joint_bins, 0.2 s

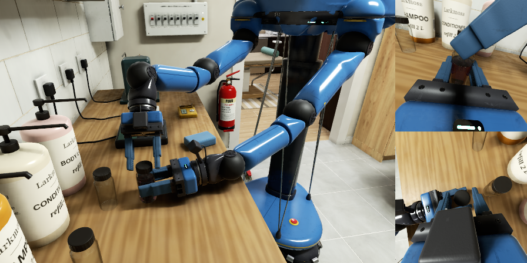R joints -4 73 33 24 -74 -38, 858 -78 103, 48 42 -77, 66 -75 0, 51. L joints -14 54 32 88 -26 90, 862 -83 46, 76 -64 -7, -64 -76 0, 42. Torso joints 516. Camera 1172 309 423, -72 -53 -44, -59 81 -1

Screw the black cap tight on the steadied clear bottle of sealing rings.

128 128 128 128 129 129 33 128 128 128 128 128 128 89 128
